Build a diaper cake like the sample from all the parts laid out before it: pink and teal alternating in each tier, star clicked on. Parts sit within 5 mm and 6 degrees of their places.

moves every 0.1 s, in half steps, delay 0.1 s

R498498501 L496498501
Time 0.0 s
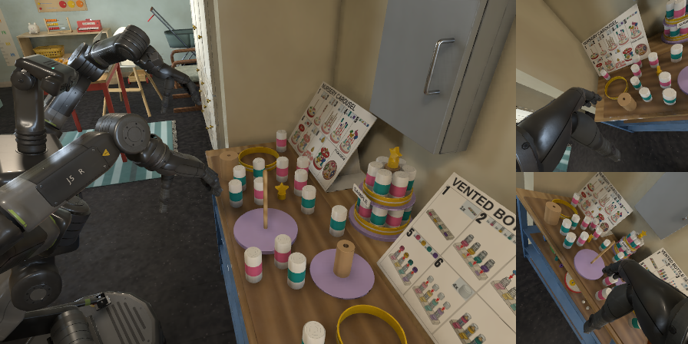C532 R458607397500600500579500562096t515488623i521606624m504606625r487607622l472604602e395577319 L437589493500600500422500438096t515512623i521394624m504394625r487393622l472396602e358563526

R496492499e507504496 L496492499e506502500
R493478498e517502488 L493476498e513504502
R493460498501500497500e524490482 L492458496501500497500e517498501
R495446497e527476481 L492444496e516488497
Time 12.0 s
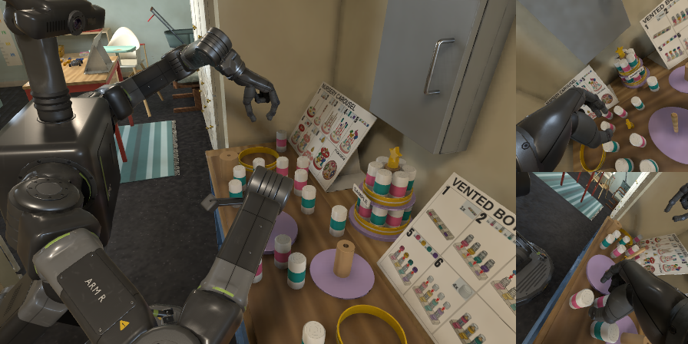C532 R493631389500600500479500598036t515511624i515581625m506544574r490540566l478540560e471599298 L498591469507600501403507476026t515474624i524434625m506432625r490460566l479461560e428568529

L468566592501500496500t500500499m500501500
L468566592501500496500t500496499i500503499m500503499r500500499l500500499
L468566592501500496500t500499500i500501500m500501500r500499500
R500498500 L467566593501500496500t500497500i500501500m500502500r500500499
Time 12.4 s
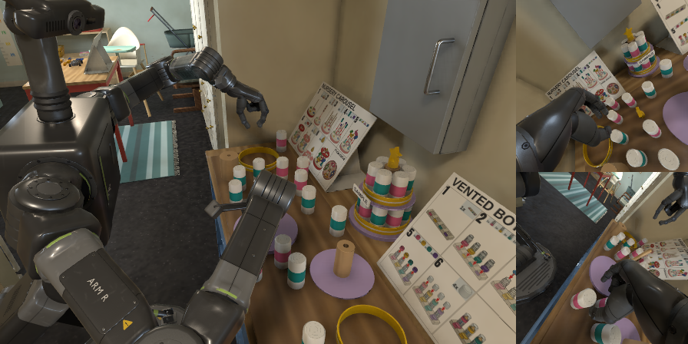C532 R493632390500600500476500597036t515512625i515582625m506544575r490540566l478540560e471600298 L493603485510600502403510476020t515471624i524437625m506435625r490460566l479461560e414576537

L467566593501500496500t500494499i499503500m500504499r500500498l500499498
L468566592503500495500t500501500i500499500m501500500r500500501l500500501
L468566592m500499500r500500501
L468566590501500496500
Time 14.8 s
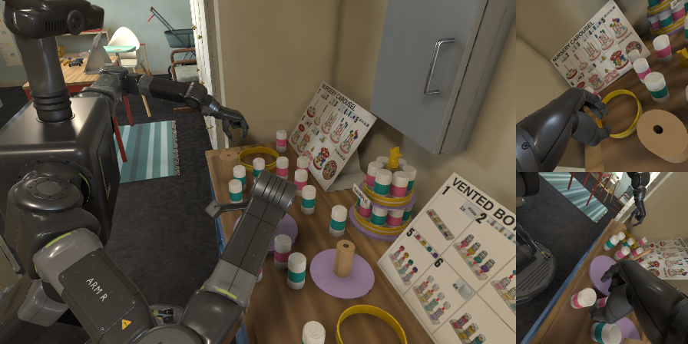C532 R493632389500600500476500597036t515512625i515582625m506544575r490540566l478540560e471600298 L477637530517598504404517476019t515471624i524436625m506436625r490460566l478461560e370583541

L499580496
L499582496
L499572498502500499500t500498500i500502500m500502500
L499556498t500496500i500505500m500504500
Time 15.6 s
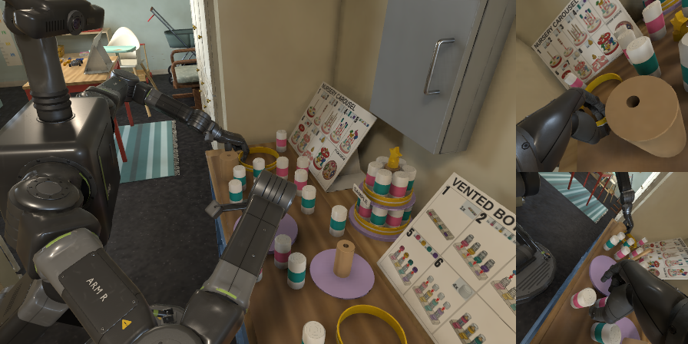C532 R494632389500600500476500597036t515512625i515582625m506544575r490540566l478540560e471600298 L477661530517598504404518477011t515467624i524441625m506441625r490460566l478461560e376587542

Lt500497500i500505500m500505500
Lt500497500i500505500m500505500
Lt500497500m500504500
Lm500501499
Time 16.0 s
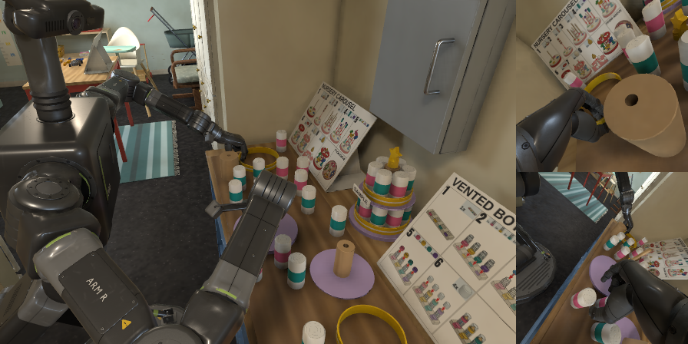C532 R494632389500600500476500597036t515512625i515582625m506544575r490540566l478540560e471600298 L477661530517598504404518477002t515464624i524447626m506447626r490460566l478461560e376587542

L497496499t501489496i498506497m500505497r500500498l501499498
L497482499t502481492i497510495m499508494r500500497
L500462500t502479491i497510495m499510495l501500497
L500430500t502479492i497511496m499510495r500500497l501500497
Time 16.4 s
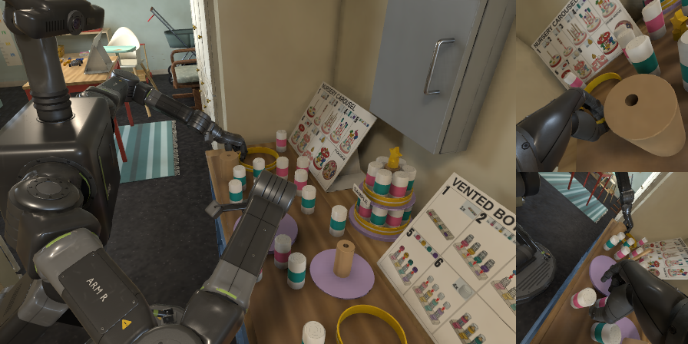C532 R494632389500600500476500597036t515512625i515582625m506544575r490540566l478540560e471600298 L477659530517598504404517477000t515462624i524448625m506448625r490460564l479460558e375587541

L499406498r500500497
L501392489m499511494r500500497l500500498
L501392477500504500500i497511495r500500497l500500498
L504406453500510500500
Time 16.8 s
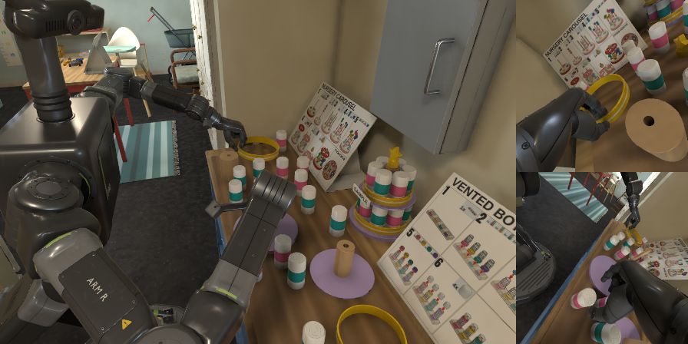C532 R493632389500600500476500597036t515512625i515582625m506544575r490540566l478540560e471600298 L477644529517598504404518476000t515461624i524448626m506447625r490460561l479460555e371584541

L507420429500514500500r500499497l500499498
L508434407500518500500
L510442398500518500500e544498507
L510442394500520500500r499499499l500499498
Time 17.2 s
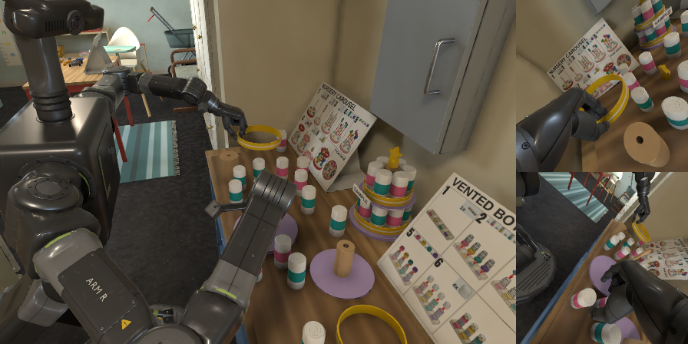C532 R493632389500600500476500597036t515512625i515582625m506544575r490540566l478540560e471599298 L479627515518598503403518486000t515462624i524449625m504448625r490459558l479460553e375583542

L510442392500520500500
L510444392500522500500
L510444392500522500500r500499499l500499499
L510444394498522501500e585486492
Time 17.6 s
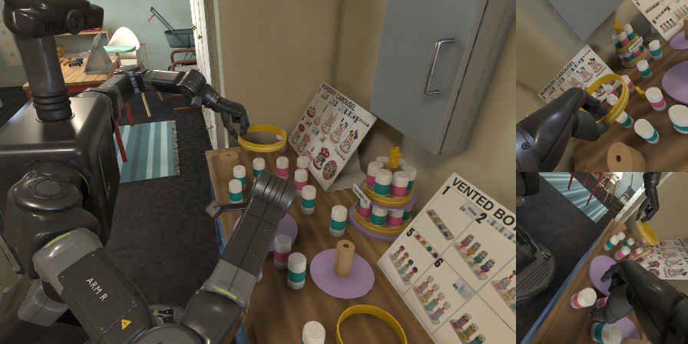C532 R494632389500600500476500597036t515512625i515582625m506544575r490540566l478540560e471599298 L482616494518598501402518500000t515462624i524449625m504448625r490458557l478459551e389582542

L510444392498520501500e594478485
L508448393500520500500
L506454389500520500500
L506466389500520500500
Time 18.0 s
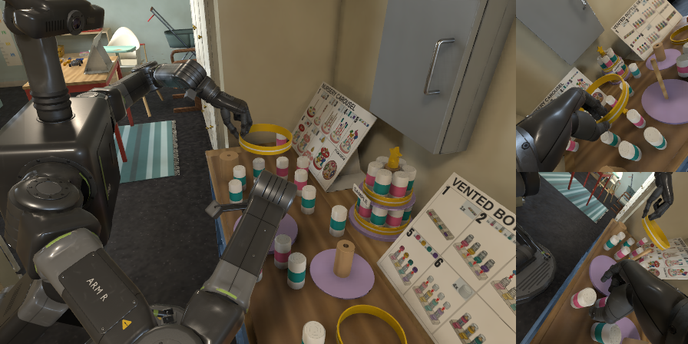C532 R494632389500600500476500597036t515512625i515582625m506544575r490540566l478540560e471599298 L484606473517598498402517513000t515462624i524449625m504448625r490458556l478458551e408578539

L504476387500520500500
L503498396500522500500e583486459
L502518407499522498500
L501548437497520499500
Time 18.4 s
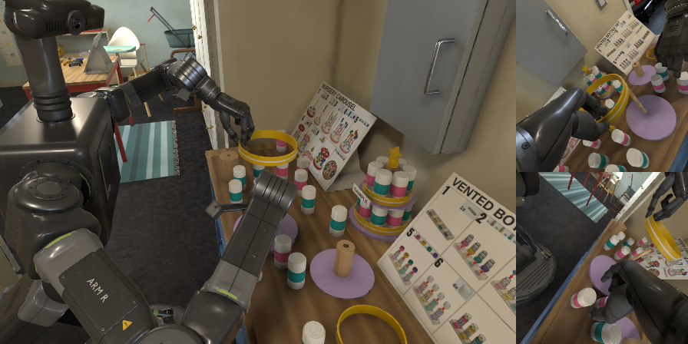C532 R494632389500600500476500597036t515512625i515582625m506544575r490540566l478540560e471599298 L485602454517599496405517525000t515462624i524449625m504448625r490458556l478458551e422576533

L498574461498520501500
L497596484500520500500
L498610494499522498500
L498616501499520498500e475562512
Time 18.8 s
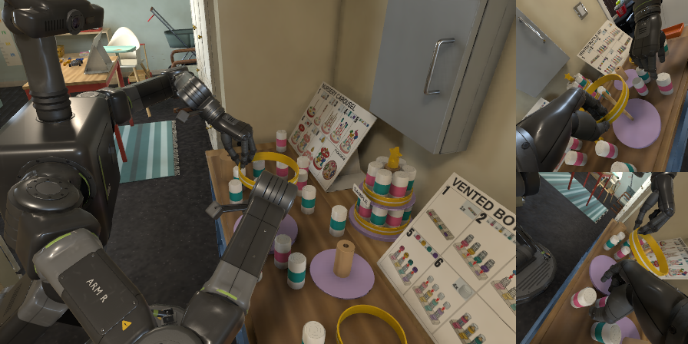C532 R494632389500600500476500597036t515512625i515582625m506544575r490540566l478540560e471599298 L486618444516599494410517540000t515462624i524449625m504448625r490458556l478458551e427586530

L497618503498520501500e473558509
L499614503500520500500e478552505
L499608503499518498500e480550502
L498586501499516498500
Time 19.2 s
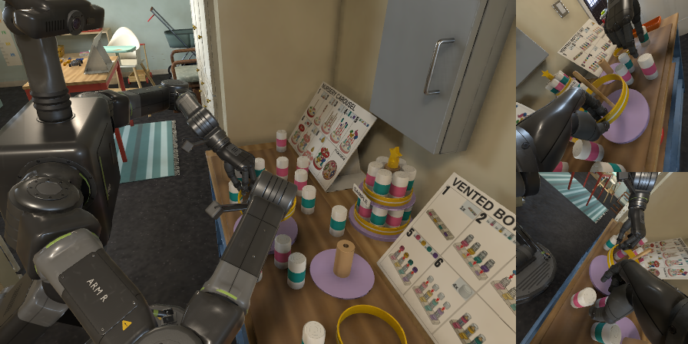C532 R494632389500600500476500597036t515512625i515582625m506544575r490540566l478540560e471600298 L486641444514599491416517552000t515462624i524449625m504448625r490458556l478458551e422597531

L496560501499510498500
L498528501499506498500
Lt501479491i497511495m501511494r500499500
hold
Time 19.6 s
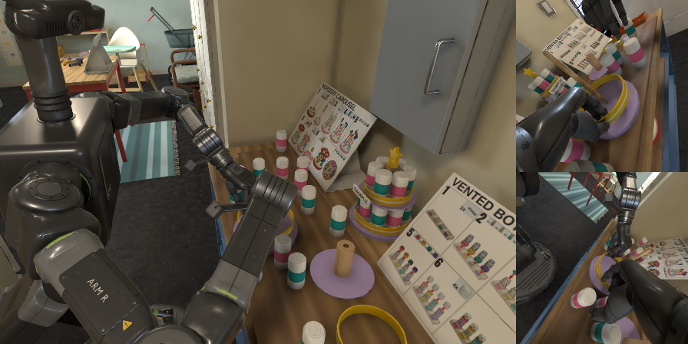C532 R494632389500600500476500597036t515512625i515582625m506544575r490540566l478540560e471600298 L486652444515598490420518557000t515462624i524449625m504448625r490458556l478458551e421600531

hold
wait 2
L496498501
hold
hold
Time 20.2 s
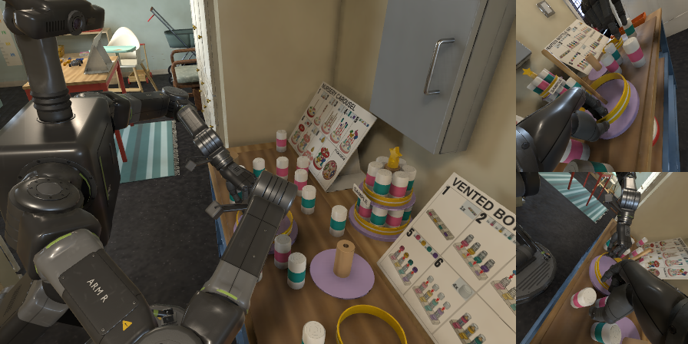C532 R494632389500600500476500597036t515512625i515582625m506544575r490540566l478540560e471600298 L486652444515598490420518557000t515462624i524449625m506447625r490457556l478458551e421600531

hold
L498502501
L498508501
L498508501500502500500
hold
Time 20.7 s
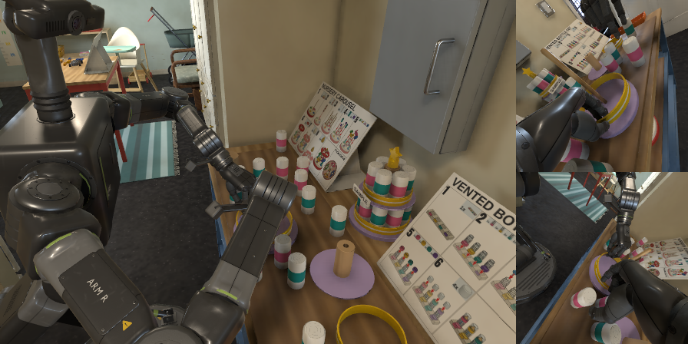C532 R494632389500600500476500597036t515512625i515582625m506544575r490540566l478540560e471600298 L486654444515598490420518558000t515462624i524449625m506447625r490457556l478458551e420601531

hold
hold
L501504504
L502512508t503479491i496511495m500511494
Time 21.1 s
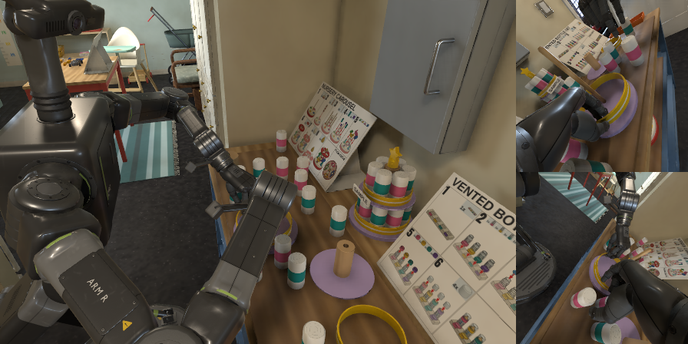C532 R494632389500600500476500597036t515512625i515582625m506544575r490540566l478540560e471600298 L486654444514598490421518558000t515462624i524449625m506447625r490457556l478458551e420601531

L502518508
L499518504t502484494i497508497m499508496
L498512501t500495499i500503499m498503499
L498504501t500501500i501500500m499500500
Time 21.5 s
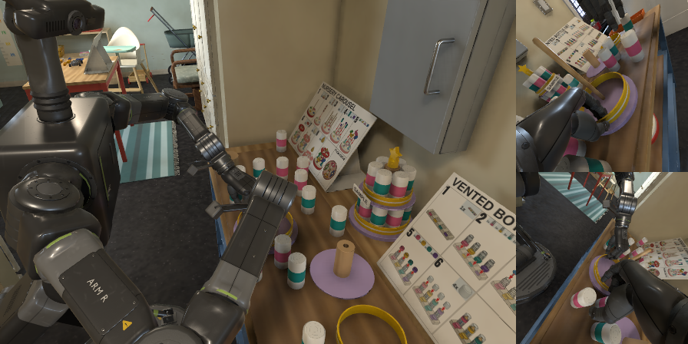C532 R494632389500600500476500597036t515512625i515582625m506544575r490540566l478540560e471600298 L486658445514598490421517558000t515462624i523449625m506447625r490457556l478458551e420602531

Lt500501500i501499500m500499500
Lt500501500i501498500m500498500
Lt500502500i500498500m499497500
Lt500505500i500493500m499493500r500501501l500501501
Lt500506500i500492500m500494500r500500503l501503503
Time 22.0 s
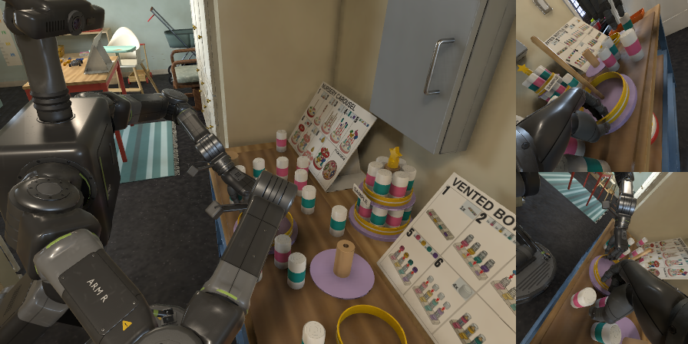C532 R494632389500600500476500597036t515512625i515582625m506544575r490540566l478540560e471600298 L486658446514598490421518558006t515466624i524445626m505443626r490457556l478458551e420603531

Lt500503500i500494500r500501504l501502505
Lt500499500m501498500r500503505l500501503
Lt500498500r500502506l500499504
Lt500499500l500501504
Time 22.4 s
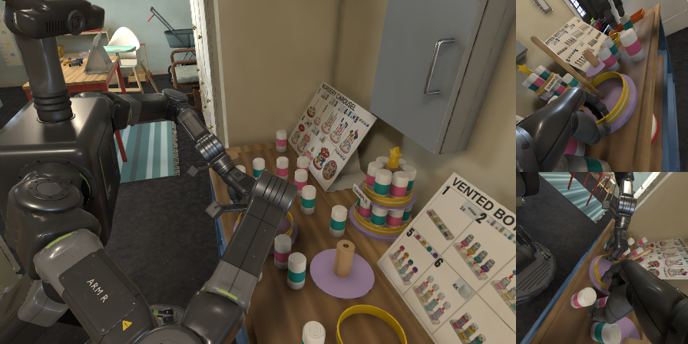C532 R494632389500600500476500597036t515512625i515582625m506544575r490540566l478540560e471600298 L486658446514598490421518558014t515468624i524439626m506439626r490460561l478460555e420603531

Lr500499503l501501504
Lr500500502
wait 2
L498496501
L498482501
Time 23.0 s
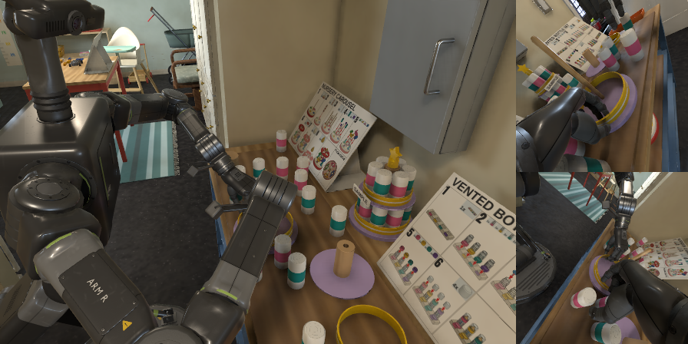C532 R494632389500600500476500597036t515512625i515582625m506544575r490540566l478540560e471600298 L486658446514598490421518558014t515468624i524439626m506438626r490460566l479461559e420603531

L498464501
L496438508499496503500
L492422521497492503500
L488420548492482507500
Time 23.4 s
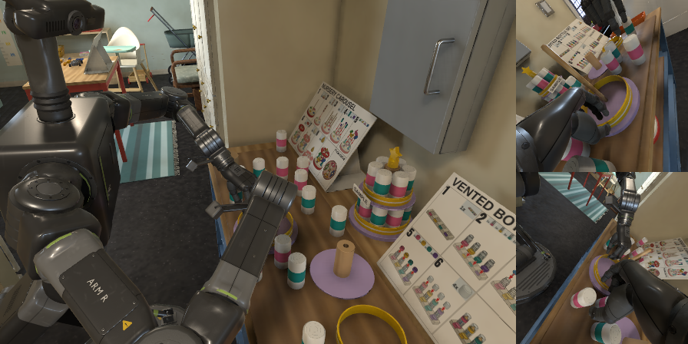C532 R494632389500600500476500597036t515512625i515582625m506544575r490540566l478540560e471600298 L486650447514598489420517557014t515468624i524439626m506438626r490460566l479461559e418597533

L481430571487474511500e432450536
L478438589483470514500
L478444595481468512500
L477454598481466512500
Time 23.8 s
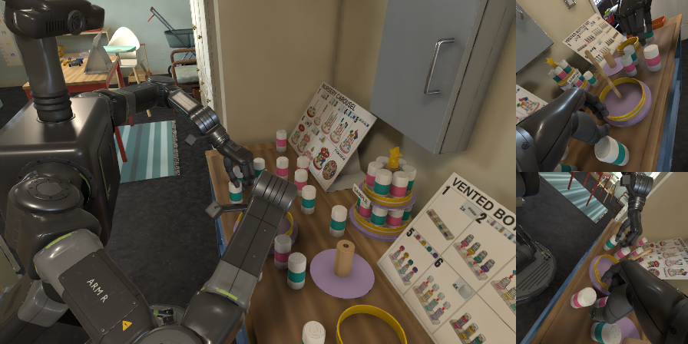C532 R494632389500600500476500597036t515512625i515582625m506544575r490540566l478540560e471599298 L483638458510598484411516543014t515468624i524439626m506438626r490460566l479461559e408590538

L475466600483466514500
L476480602483468514500
L475492607483468514500
L473502607483466514500
